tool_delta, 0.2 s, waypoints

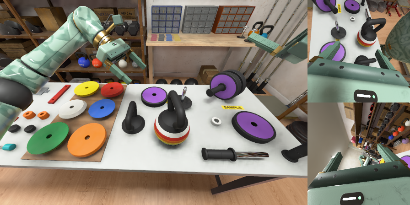R 279 37 325, -68 -25 69, 20 84 51, 107. L -65 197 351, 72 63 -30, -35 -4 -94, 107. Base. Head 4 45. Camera 419, 0 71 71, 100 0 0

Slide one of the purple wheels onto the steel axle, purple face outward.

R494513513497507508500 L494494500501497499500 B500500500
